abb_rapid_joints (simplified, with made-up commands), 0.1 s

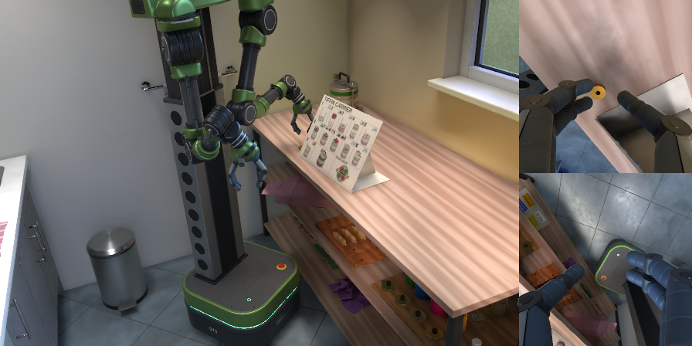R joints 31 -3 135 37 -108 135, 395 -338 1011, -1 -1 -100, -83 -56 1, 48, tips 0 -33 146, 12 32 146, -12 32 147. L joints 91 -34 132 37 -82 112, 145 415 866, 1 0 -100, 92 39 0, 27, tips 0 23 145, 12 -22 147, -12 -22 146. Torso joints 669. Base. Camera 1292 -1418 1762, -55 70 -45, 81 58 -9
T_ROB_R: MoveAbsJ [31.1,-2.7,134.6,37.3,-108.3,134.7], v10, fine, tool0;
T_ROB_R: g_MoveTo 48.1;
T_ROB_R: Set_thumb [0.0,-33.3,145.5];
T_ROB_R: Set_index [11.5,32.1,146.5];
T_ROB_R: Set_middle [-11.5,31.9,146.8];
T_ROB_L: MoveAbsJ [90.7,-33.7,131.7,37.2,-82.4,112.5], v10, fine, tool0;
T_ROB_L: g_MoveTo 27.4;
T_ROB_L: Set_thumb [0.0,22.5,145.1];
T_ROB_L: Set_index [11.5,-22.1,146.8];
T_ROB_L: Set_middle [-11.5,-21.8,146.4];
Set_torso [669.2];
Set_base [0.0,0.0,0.0];

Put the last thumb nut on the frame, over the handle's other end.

T_ROB_R: MoveAbsJ [31.0,-2.7,134.7,37.3,-108.3,134.8], v20, fine, tool0;
T_ROB_R: g_MoveTo 48.7;
T_ROB_R: Set_thumb [0.0,-33.5,145.6];
T_ROB_R: Set_index [11.5,32.3,146.5];
T_ROB_R: Set_middle [-11.5,32.0,146.8];
T_ROB_L: MoveAbsJ [88.2,-39.2,132.7,36.3,-76.2,113.3], v300, fine, tool0;
T_ROB_L: g_MoveTo 27.1;
T_ROB_L: Set_thumb [0.0,22.8,145.1];
T_ROB_L: Set_index [11.5,-22.9,146.6];
T_ROB_L: Set_middle [-11.5,-21.2,146.7];
